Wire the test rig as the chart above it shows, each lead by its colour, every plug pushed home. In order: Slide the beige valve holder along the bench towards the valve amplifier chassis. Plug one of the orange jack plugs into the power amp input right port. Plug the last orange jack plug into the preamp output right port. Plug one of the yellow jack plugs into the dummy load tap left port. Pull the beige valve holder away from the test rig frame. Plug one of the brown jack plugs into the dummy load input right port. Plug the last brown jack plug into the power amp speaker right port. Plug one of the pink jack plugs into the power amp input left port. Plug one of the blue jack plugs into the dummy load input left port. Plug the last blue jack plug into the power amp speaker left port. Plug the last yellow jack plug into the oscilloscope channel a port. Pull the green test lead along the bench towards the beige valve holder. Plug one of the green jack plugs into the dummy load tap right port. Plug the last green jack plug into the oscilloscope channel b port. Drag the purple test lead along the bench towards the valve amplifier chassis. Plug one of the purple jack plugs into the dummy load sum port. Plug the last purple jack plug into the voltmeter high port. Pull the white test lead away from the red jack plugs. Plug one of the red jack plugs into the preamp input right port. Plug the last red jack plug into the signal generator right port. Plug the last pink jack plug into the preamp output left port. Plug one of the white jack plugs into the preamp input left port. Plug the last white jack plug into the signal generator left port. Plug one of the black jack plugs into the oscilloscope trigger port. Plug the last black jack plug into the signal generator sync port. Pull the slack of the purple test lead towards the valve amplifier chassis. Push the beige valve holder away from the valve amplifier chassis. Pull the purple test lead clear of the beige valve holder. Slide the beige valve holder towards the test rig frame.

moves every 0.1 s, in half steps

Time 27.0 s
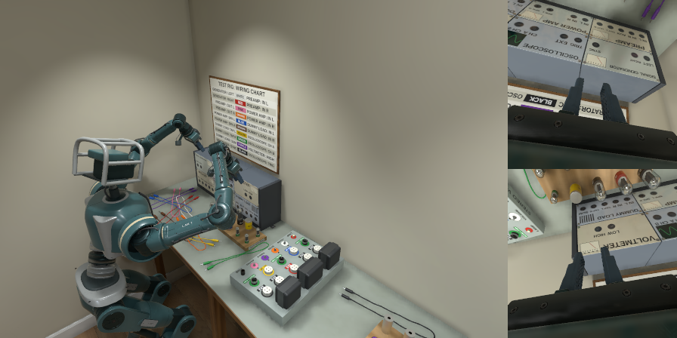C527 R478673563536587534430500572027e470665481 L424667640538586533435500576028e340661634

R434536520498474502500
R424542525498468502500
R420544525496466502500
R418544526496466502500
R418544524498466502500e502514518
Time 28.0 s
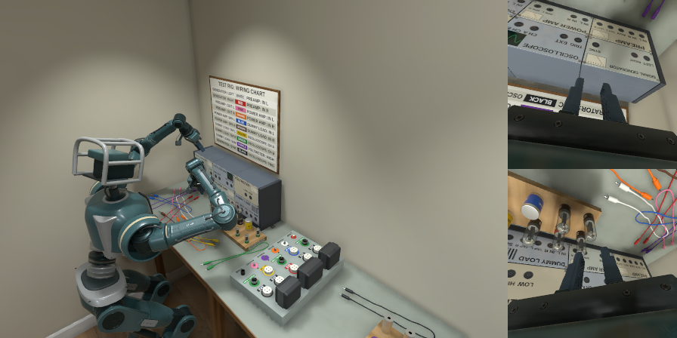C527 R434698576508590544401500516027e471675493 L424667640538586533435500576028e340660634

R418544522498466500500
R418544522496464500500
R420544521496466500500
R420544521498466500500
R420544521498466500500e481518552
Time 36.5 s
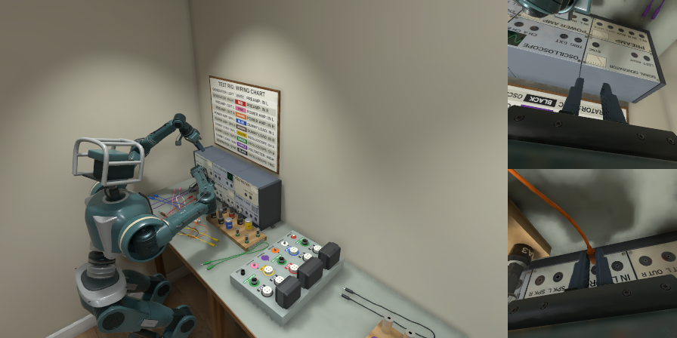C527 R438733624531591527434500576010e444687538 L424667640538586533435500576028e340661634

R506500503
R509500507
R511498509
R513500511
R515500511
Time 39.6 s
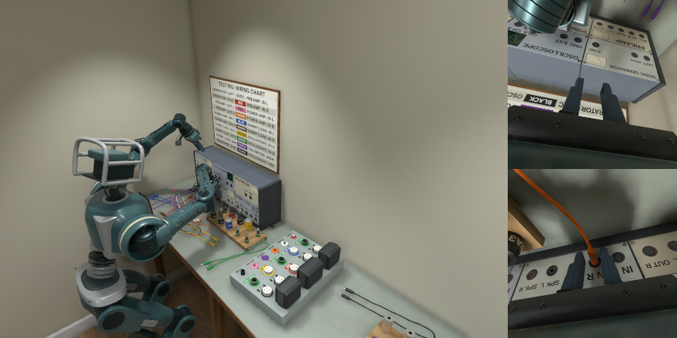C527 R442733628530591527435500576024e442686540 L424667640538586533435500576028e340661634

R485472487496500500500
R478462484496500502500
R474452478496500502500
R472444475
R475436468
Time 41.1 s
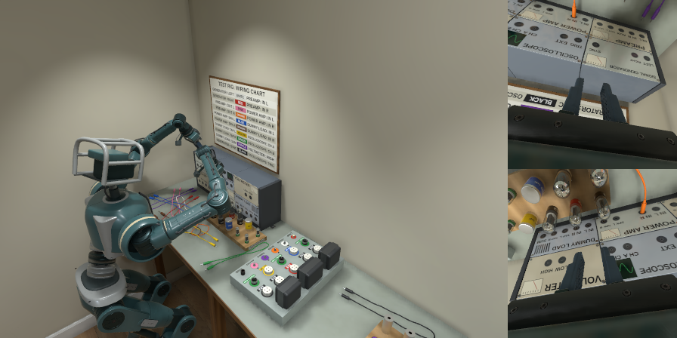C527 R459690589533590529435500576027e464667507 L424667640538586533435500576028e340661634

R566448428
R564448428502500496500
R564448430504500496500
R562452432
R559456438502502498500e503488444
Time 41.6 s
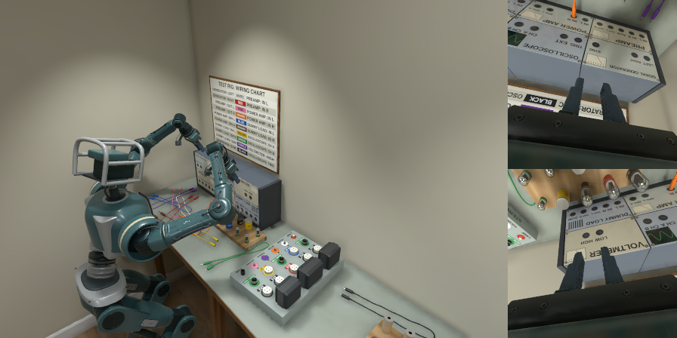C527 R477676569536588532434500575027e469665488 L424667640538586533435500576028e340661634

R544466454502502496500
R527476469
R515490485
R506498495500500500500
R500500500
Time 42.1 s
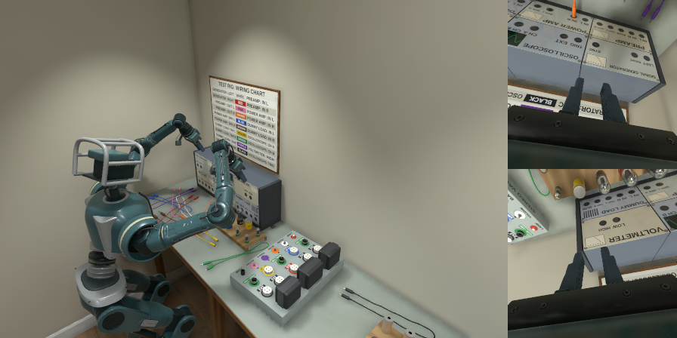C527 R484670562538587532435500576027e469664481 L424667640538586533435500576028e340661634

hold
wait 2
R490506505500494500500
R479512510500488500500
R465520515500480500500
R454528520498472502500
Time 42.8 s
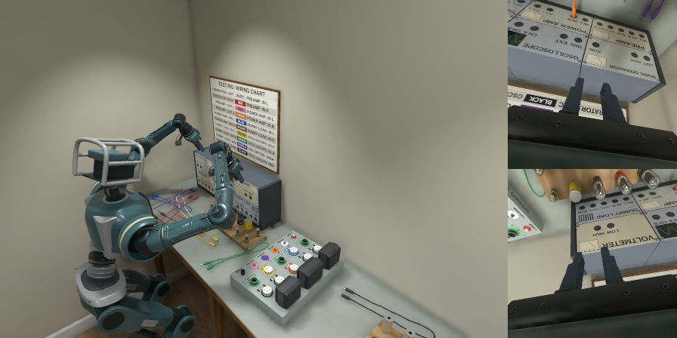C527 R479673564535587536428500570027e470665481 L424667640538586533435500576028e340661634

R446532523498466502500
R440534526498464502500
R440534526498464502500
R440534526498464502500
R442534523498464502500
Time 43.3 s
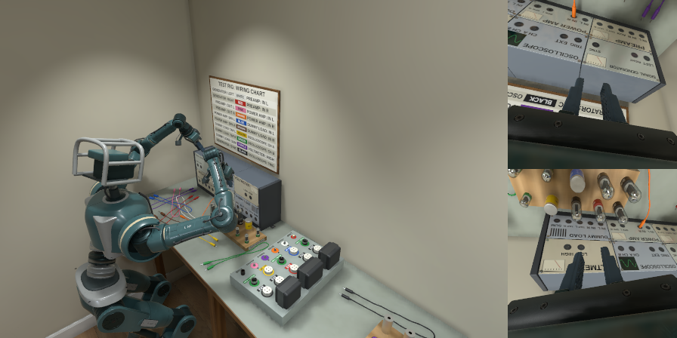C527 R463682570520588543409500542027e471671484 L424667640538586533435500576028e340661634

R440534524498464502500e501512516
R440534524498464500500
R440534524498464500500
R440534524498464500500
R440534524498464500500
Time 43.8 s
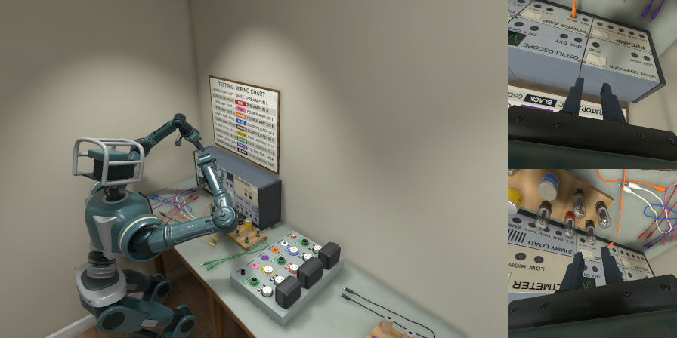C527 R446692577504589545400500509027e471675490 L424667640538586533435500576028e340661634

R442534523498464500500
R442534521498464502500
R442534521496466500500
R442534521498466500500
R440534522498464500500
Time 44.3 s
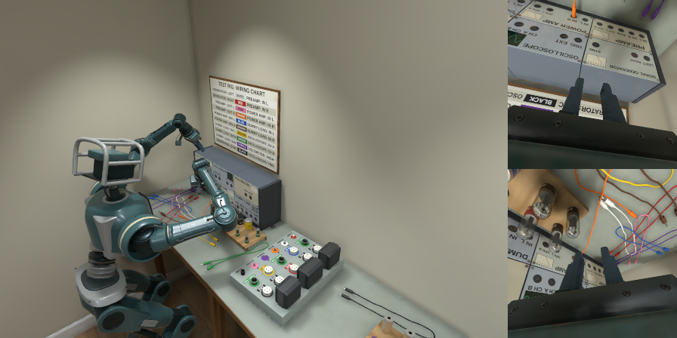C527 R430701583489590542403500475027e470681499 L424667640538586533435500576028e340661634

R442534521498464500500
R442534521498464498500e488514539
R442534519498464498500e486512539
R442534519498464500500e484514540
R442534521498466500500e480518544
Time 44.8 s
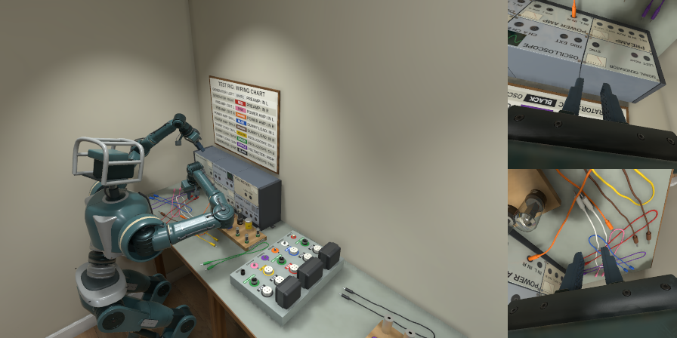C527 R414711589476591534418500443027e466685511 L424667640538586533435500576028e340661634

R444534521500466498500
R444536519500464498500
R451540517498470498500
R459546514498476500500
R475554508500484500500
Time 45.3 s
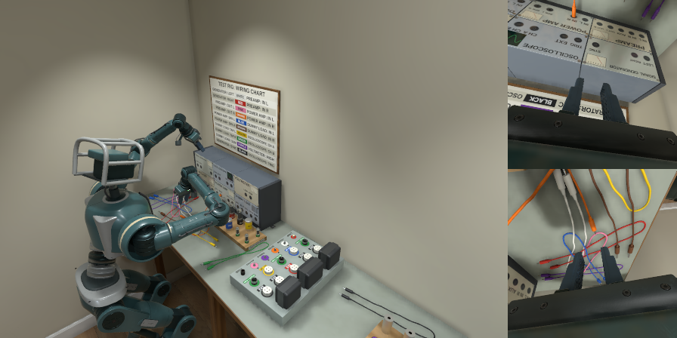C527 R399722594469592524438500421027e460691522 L424667640538586533435500576028e340661634

R488558503500492500500
R496548500
R500532500
R502516500
hold
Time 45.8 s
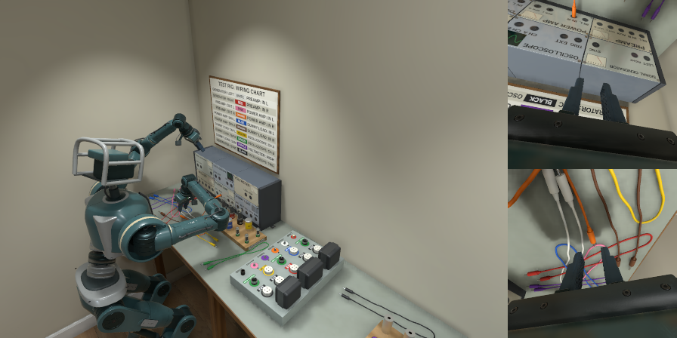C527 R398733594468592523441500419027e459698522 L424667640538586533435500576028e340661634

hold
hold
R496512500500500500497
R492526501500500500493
R488538499
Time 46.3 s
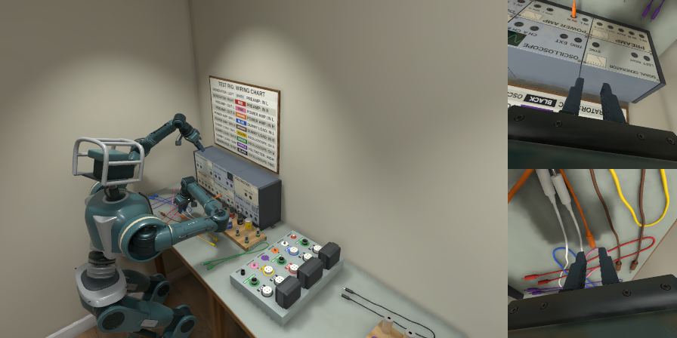C527 R397736594468592523441500419020e459699522 L424667640538586533435500576028e340661634

R490544499500498500500
R494540501e498516498
R498532500e500508498
R500524500
R500516500
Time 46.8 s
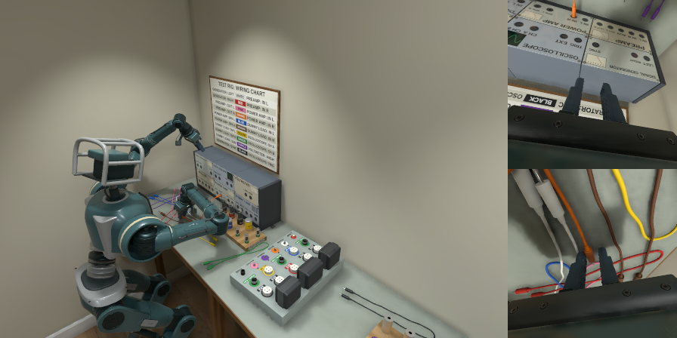C527 R396745594468592523442500419020e458703522 L424667640538586533435500576028e340661634

R500512500
R500510500500500500480
hold
hold
R498510496496500500500
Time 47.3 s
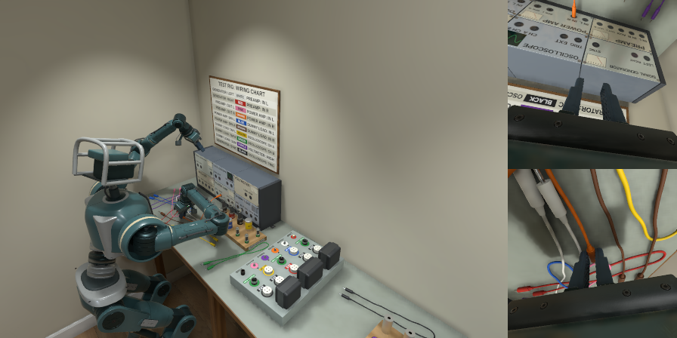C527 R396745595469592525441502419010e459703522 L424667640538586533435500576028e340661634

hold
hold
R497502494
R499490492
R503472494
R506452495
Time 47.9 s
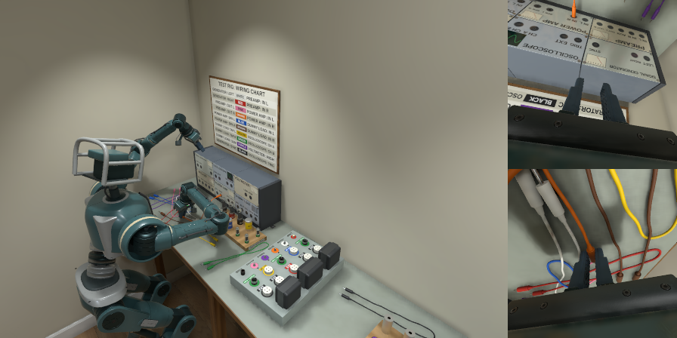C527 R396742594468592523442500419010e459702522 L424667640538586533435500576028e340661634

R506440497
R504436498
R502434498
R502436498
R502450500
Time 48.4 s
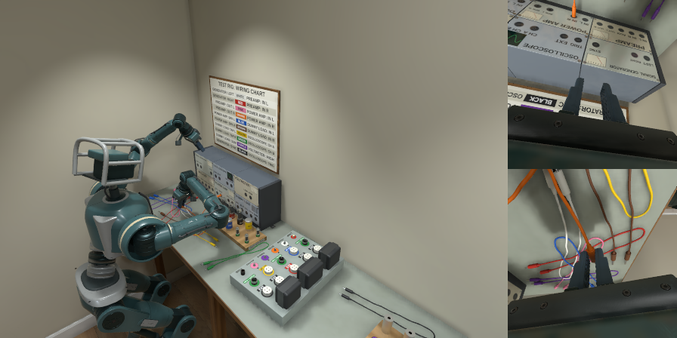C527 R397725593468592523442500419010e459693523 L424667640538586533435500576028e340661634

R500468500
R500484500
hold
hold
hold
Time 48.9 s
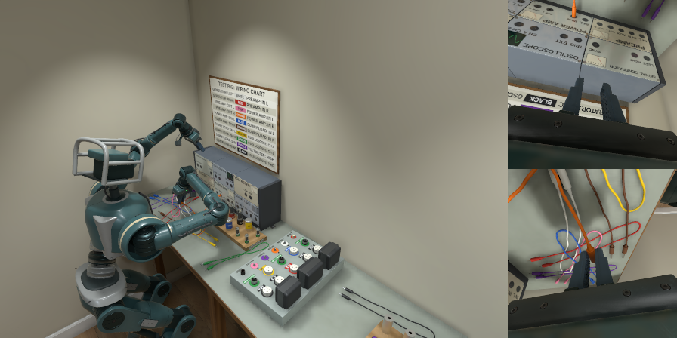C527 R397720593468592523442500419010e459691523 L424667640538586533435500576028e340661634

R502500504500506500500
R505500510498512500500
R508500517496518502500
R508502521494526505500
R510502525494532505500e495488507
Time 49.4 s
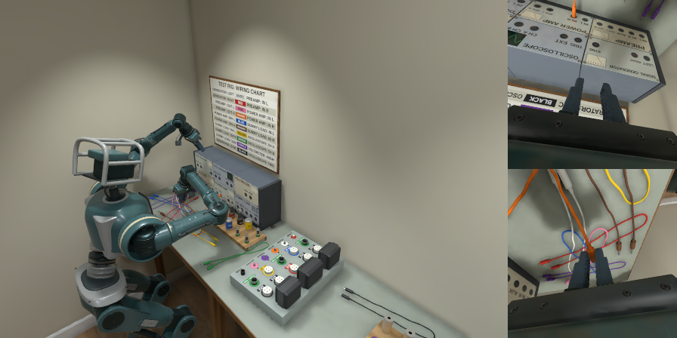C527 R399720596470592525431497428010e458691524 L424667640538586533435500576028e340661634

R513502527496532504500
R513500527497532506500
R513500527497534506500
R511500527497534506500
R511500527497532506500
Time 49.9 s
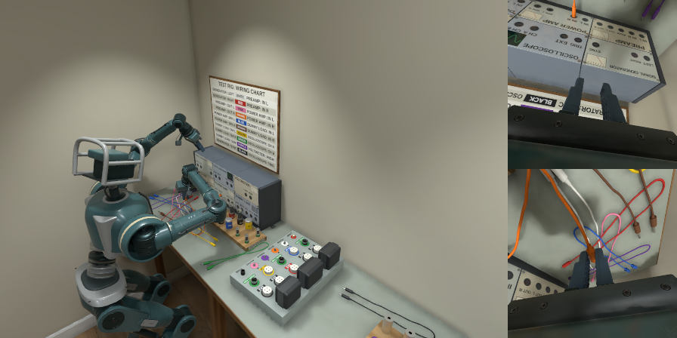C527 R402721604473592530412490453010e457689526 L424667640538586533435500576028e340661634

R513502527497532506500
R512502525497532506500
R513500527499534508500
R513500527501534508500
R513500527499532508500
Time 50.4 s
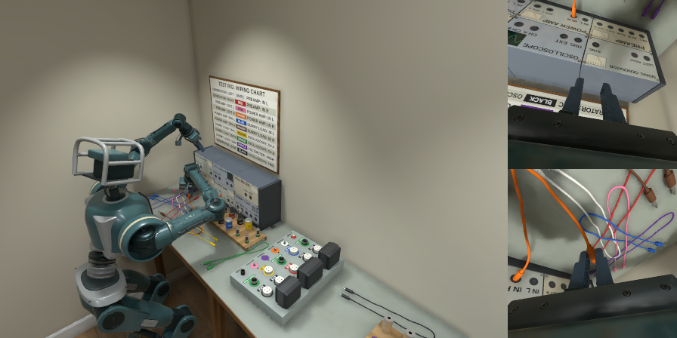C527 R405721611477591536403482483010e455689528 L424667640538586533435500576028e340661634

R511500527499532508500
R511500527501532508500e493492509
R513500527503532506500
R515500527501534506500
R513500527501534508500
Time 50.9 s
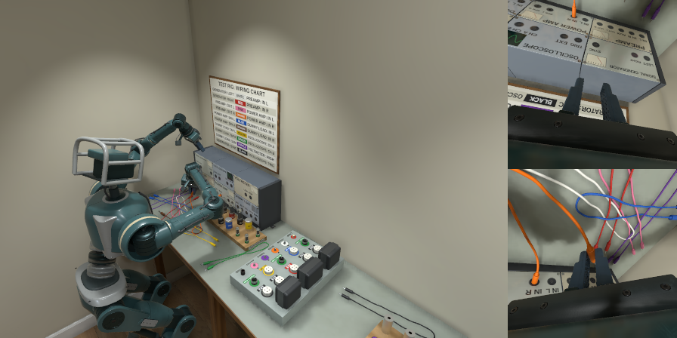C527 R409721619483589542404475514010e453688531 L424667640538586533435500576028e340660634

R513500527503532508500
R513500527505532506500
R513500527505532506500
R513500527505532508500
R515500527505534508500
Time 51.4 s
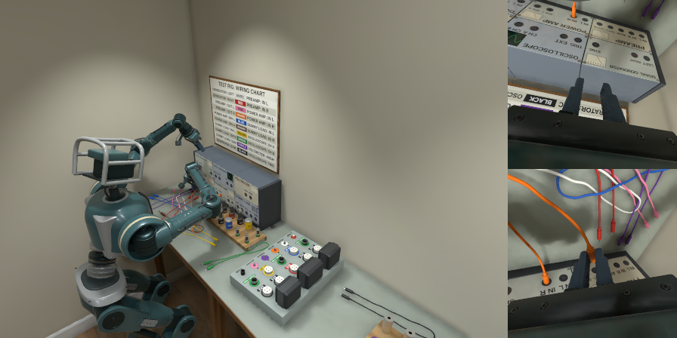C527 R412721626491587549415468542010e450688533 L424667640538586533435500576028e340660634

R515500527505534506500
R515500527505532506500e487490511
R514500525505532506500
R514504525506530503500
R516510525504526504500
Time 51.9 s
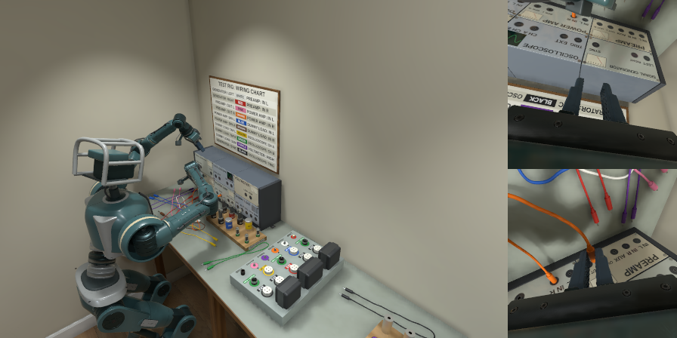C527 R416721634503584554434461564010e446687537 L424667640538586533435500576028e340661634

R518522522502518504500
R520532522502510502500
R520536520
R520536516
R515530511
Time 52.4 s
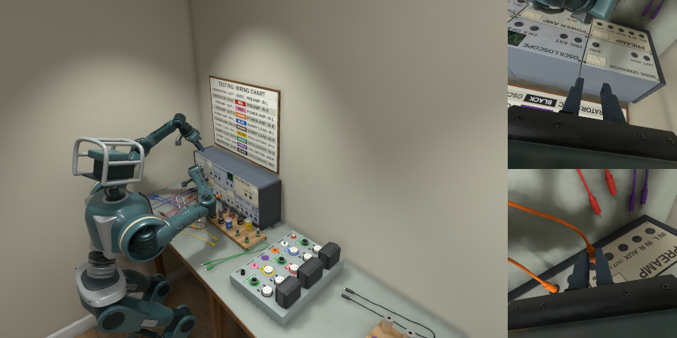C527 R421730640506584554440459569010e443691539 L424667640538586533435500576028e340661634

R511520507
R504510504
hold
hold
hold
hold
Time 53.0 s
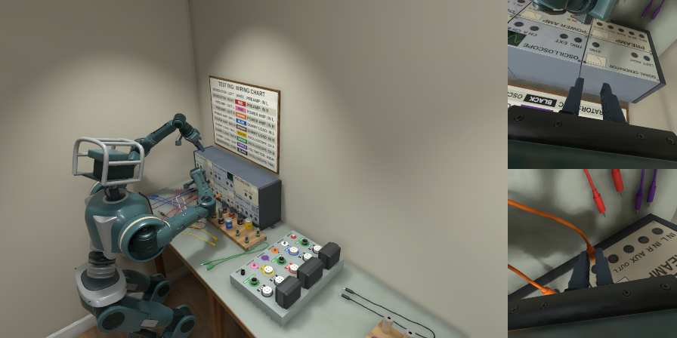C527 R423732640506584555440459569010e443693539 L424667640538586533435500576028e340661634

R504500504
R509500505
R511500507
R515500511
R515500513
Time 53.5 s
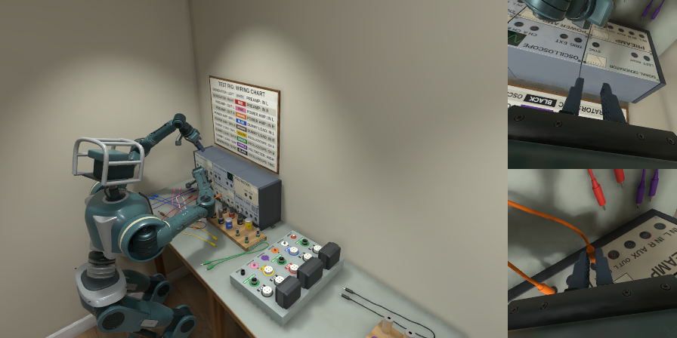C527 R426732643506584554440459569010e442693540 L424667640538586533435500576028e340661634

R515500513502500498500
R513500511
R511498509
hold
hold
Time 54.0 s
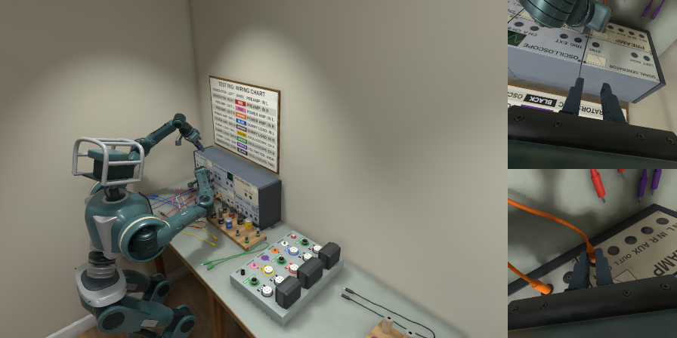C527 R428732644506584555440460569010e441693541 L424667640538586533435500576028e340661634

hold
R507498505
R511498509
R515498513
R517500514
R513500511
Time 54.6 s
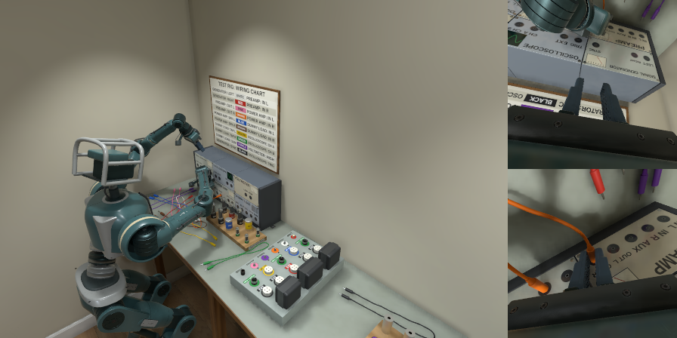C527 R429732645506584554440460569010e439693542 L423666640538586533435500576028e340661634

R513500511
hold
hold
R515500513
R520500516
hold
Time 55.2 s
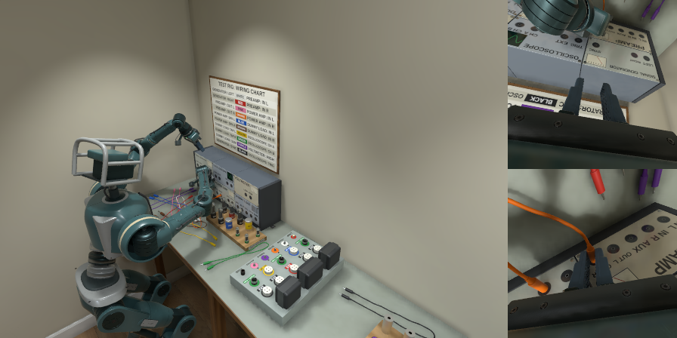C527 R429732645505585553440460569010e438693542 L423666640538586533435500576028e340661634

hold
R520498516
hold
hold
R509500507
R500500500e515494491
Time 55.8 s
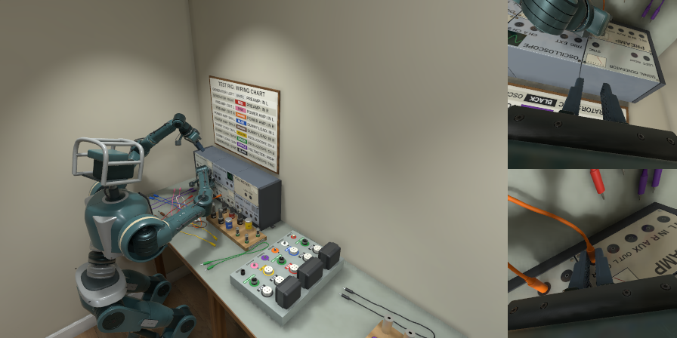C527 R429733645506584554440460569010e439693542 L424667640538586533435500576028e340661634

R498500498
R498498498502500500514
R500498498500500500500
hold
hold
R498500500
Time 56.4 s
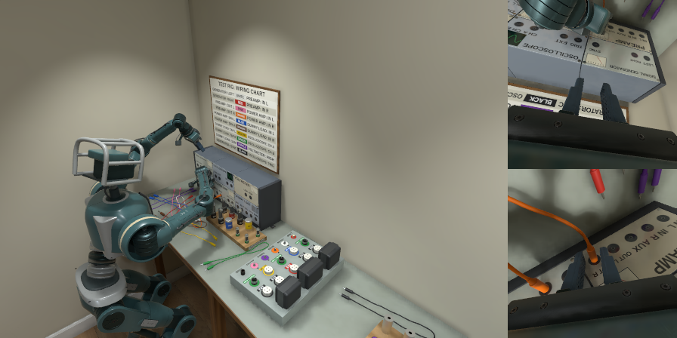C527 R429732645507583555440459569024e440692541 L424667640538586533435500576028e340661634

R498494496
R495488490498500500500
R492478481498500502500
R487468473496498502500
R483458471
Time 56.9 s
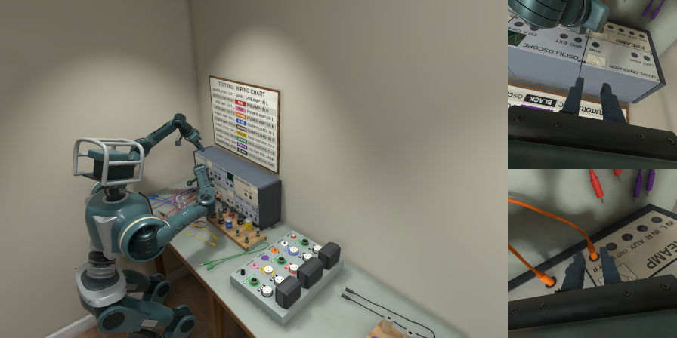C527 R427728641506584554440460569024e443690539 L424667640538586533435500576028e340661634

R479450470
R477444468498500500500
R479438466
R498440458496500498500
R521448448495500494500e531462465
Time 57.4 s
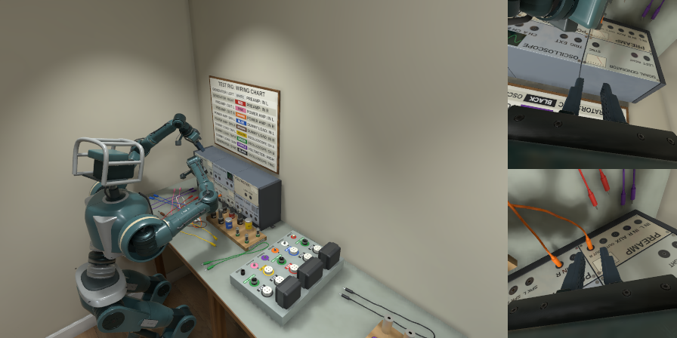C527 R422712631506585552439462570024e448682535 L423667640538586533435500576028e340661634

R542454438493500493500
R556458431491500491500
R564458428491500491500
R566460428493500491500
R564460430493500489500
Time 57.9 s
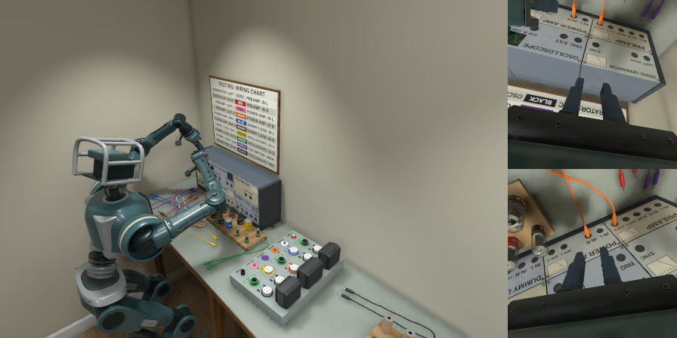C527 R438700613514587547437471572024e459675521 L424667640538586533435500576028e340661634

R564458430491500489500e527472443
R564458428491500491500e525470439
R566458428493502491503
R564458428493502489500
R564460430493502489500
